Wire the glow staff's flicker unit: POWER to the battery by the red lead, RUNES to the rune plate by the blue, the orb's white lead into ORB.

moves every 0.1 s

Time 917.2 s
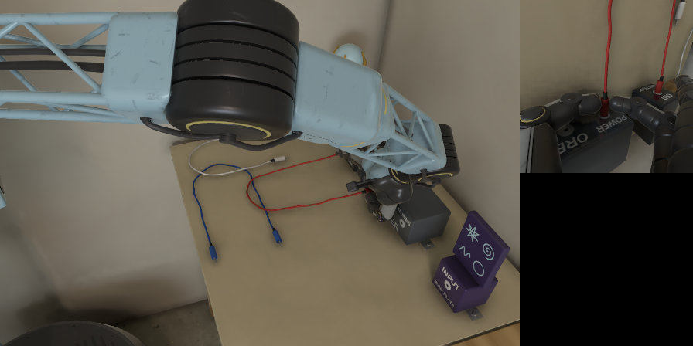C542 R557679434483583553475444579012t500480657i530604672m500515660r470603673e492553345

Rt500495501i500515490m500508500r500514491
Ri500512491m500504500r500517487
Ri500506495
Ri500507495r500509492
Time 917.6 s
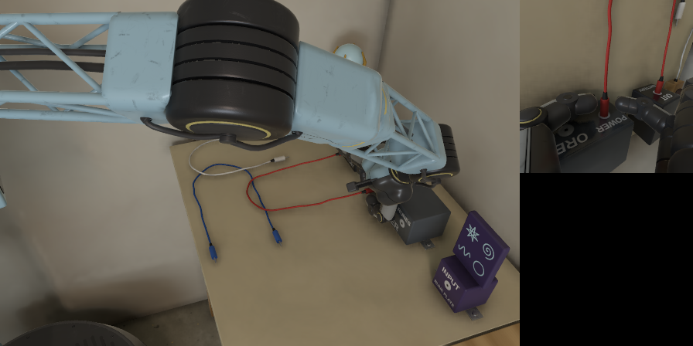C542 R557679434483583553475444579023t500476658i530613666m500522660r470619662e492553345

R497496497r500505496
R493492492i500505496r500503497
R483486485499503499500i500507494
R471483480497508499500
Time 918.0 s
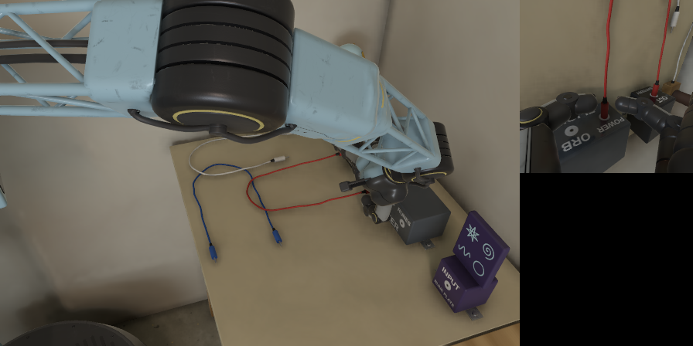C542 R552675430486584553477445580023t500476658i530622659m500522660r470621660e490547340

R466484480494515499500e483448481
R468488485492521500500r500503497
R471492489491524501500r500503497
R473494491490525501500r500503497
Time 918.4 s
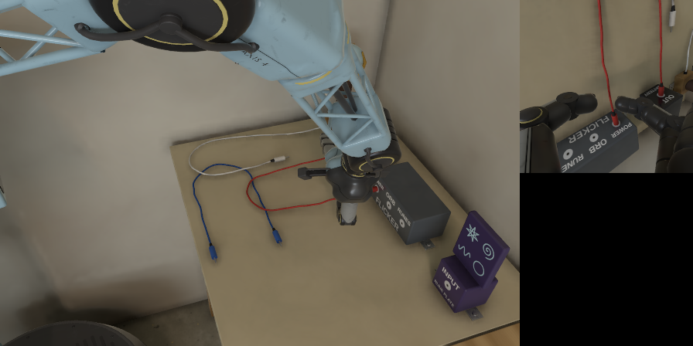C542 R540671424500589547500453589023t500476658i530625657m500522660r470619662e483524339

R475495492490525501500r500503497
R478496493490524502500r500503497
R480496493490524503500
R481496494490524504500e487467562
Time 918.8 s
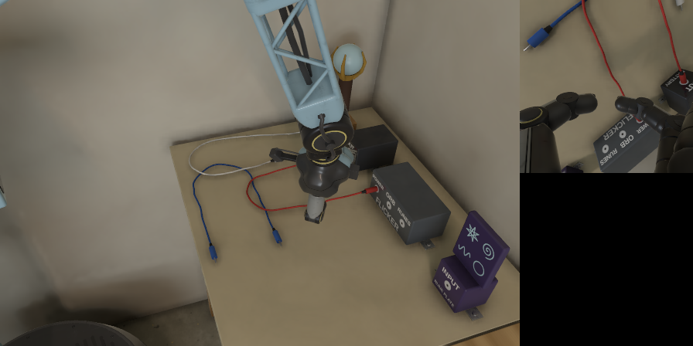C542 R531669420512594532535466587023t500476658i530625657m500522660r470616664e478504359

R480497494490525506500e486472561
R479497494490527507500r500506495e484477562
R478497494490527507500e483481561
R474497493490529509500e482485558
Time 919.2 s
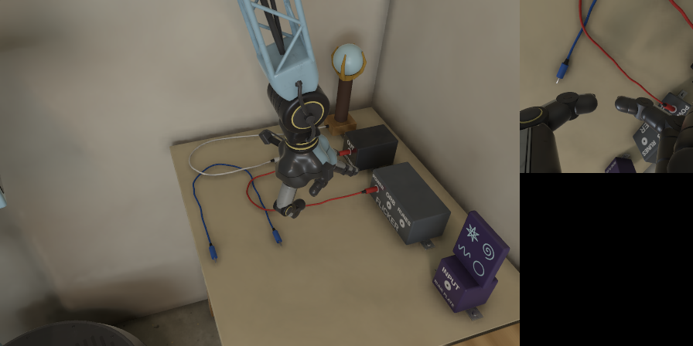C542 R521667416512598513573482566022t500476658i530625657m500522660r470618663e472494382

R469497490490533511500r500505496e482488554
R467500488492530511500r500505496e485492542
R469503489494522508500r500505496e491497527
R478508492496513506500r500504496e498502515
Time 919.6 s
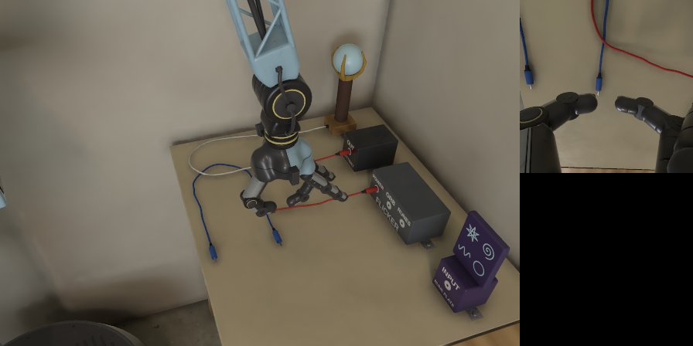C542 R507668411502600501594498534022t500476658i530625657m500522660r470622659e466490398

R489510496498506503500r500503497e503507509
R496509499
hold
hold
R500501501
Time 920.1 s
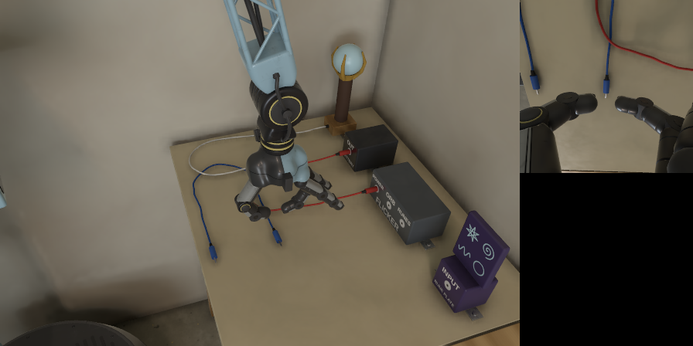C542 R506670410500600500595500531022t500476658i530625657m500522660r470624657e467492400

R501509501500500500500
R501517501
R501526501501500499500
R501531501501500498500
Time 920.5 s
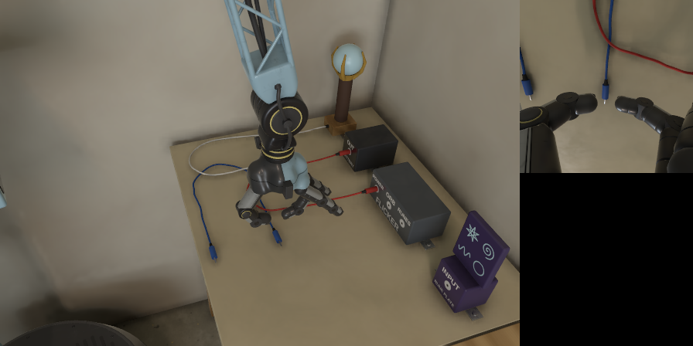C542 R506677411501600500595499531022t500476658i530625657m500522660r470624657e471498401

R500529501
R500522501
R500514500
R500509500
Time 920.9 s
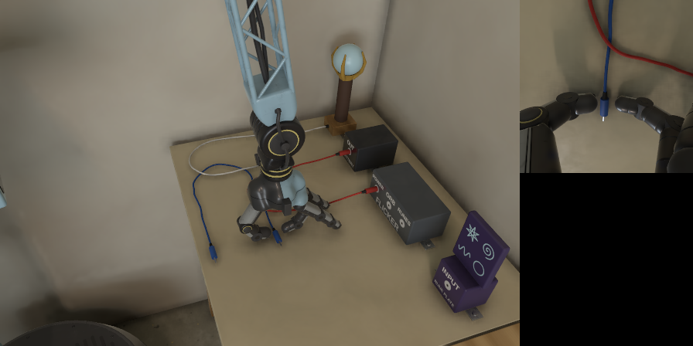C542 R506687411502600501595498531022t500476658i530625657m500522660r470624657e476506402

R500504500
hold
hold
R500503500t500503500m500497500
Rt500504500m500495500
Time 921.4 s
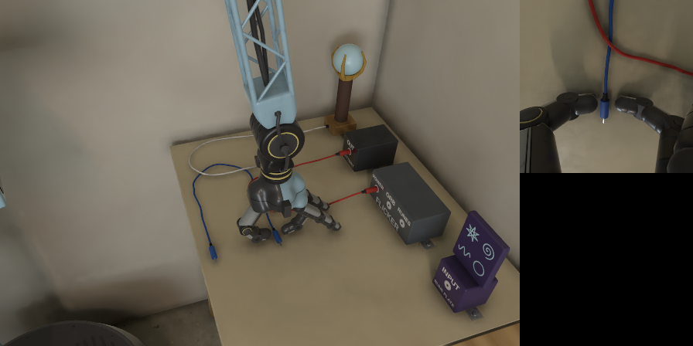C542 R506688411502600501595498531020t500477657i530625657m500520660r470624657e476507402

hold
R500503500t500503501m500495501
Rt500503501m500496501
Rm500496500
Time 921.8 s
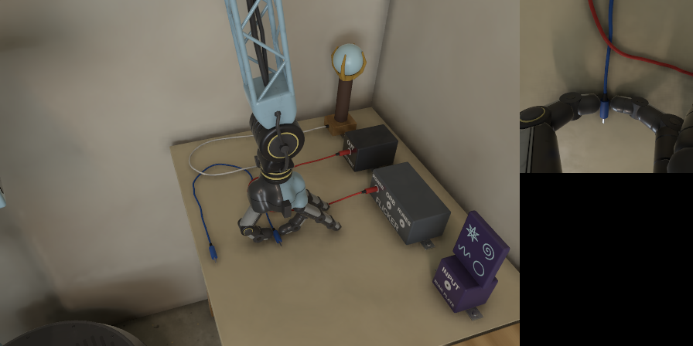C542 R506688411502600501595498531012t500480657i530625657m500515660r470624657e476507402

Rt500503501m500495500
R500502500t500503500m500495500
R502498496t500499500m500500501
R504492491t500506497i500498502m500489494r500497503
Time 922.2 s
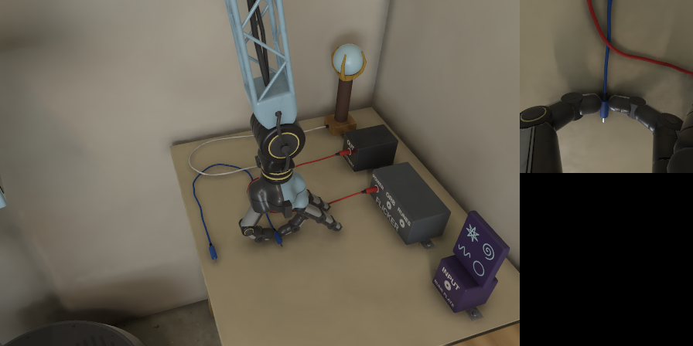C542 R507687410502600501595498531008t500481658i530625657m500513661r470624657e476507402

R510482485500497498500t500514493i500494505m500478486r500493506
R516475482501492496500t500519489i500491508m500471479
R521475484504483494500i500491507r500492506
R523480488506475491500t500519488i500492506m500472480r500492506
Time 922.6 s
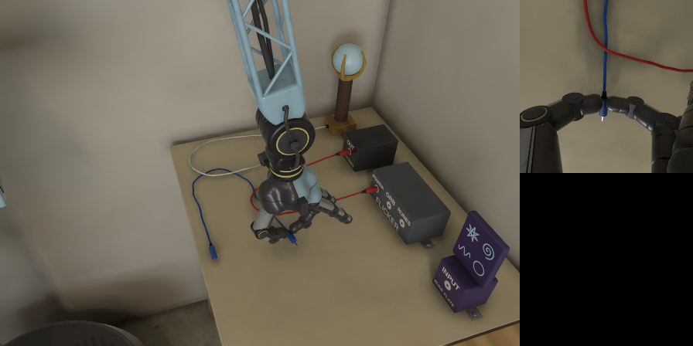C542 R513679404507600503590492543004t500483658i530617663m500510659r470618663e474499391

R522484491507473490500i500492506r500492506
R518489495507476491500i500492505r500492505
R516493497507479493500i500492505r500492505
R516496499508480494500t500519487r500492505e504510441
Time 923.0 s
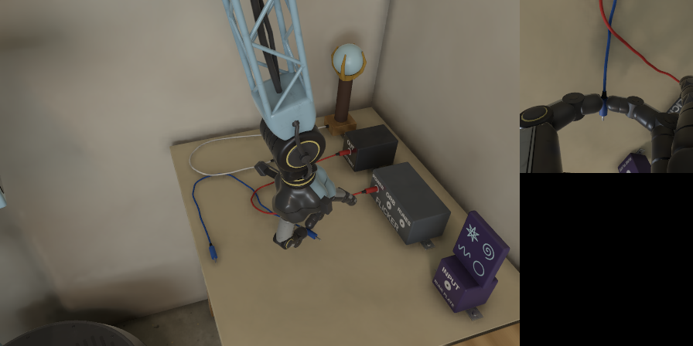C542 R522673402516597518564476573004t500483658i530606671m500510660r470607670e475498368

R516496499508480494500i500493504m500472479r500492505e502514438
R516496499509479494500r500492504e502521431
R516497498510480495500e500526430
R516498499510481496500i500496502e499530436
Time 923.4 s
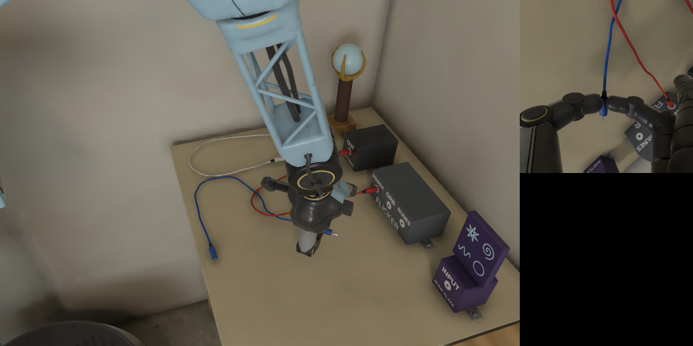C542 R528672402515593534539463585004t500483658i530601674m500510660r470598675e476505344

R515500501510481496500r500496501e498532442
R515500500510480497500e498537445
R519501500511477498500e500546449
R525503500513474499500i500498501e504552461
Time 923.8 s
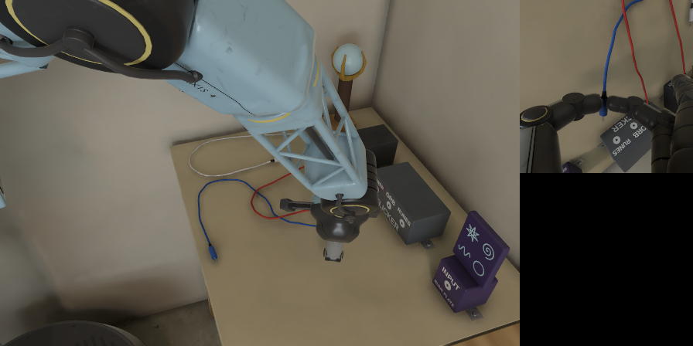C542 R534672402507588547513452587004t500483658i530599675m500510660r470594676e475520323

R527504502514473500500e510553479
R529506505513475500500e515554494
R531508506511479501500e517557503
R532511506508484502500
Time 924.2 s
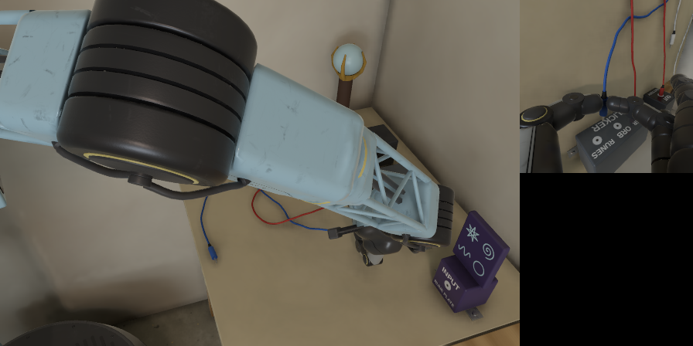C542 R547675404484577562481436575004t500483658i530597676m500510660r470594676e481542319

R531512506504491501500
R526511506
R517507506
R510504504500501500500
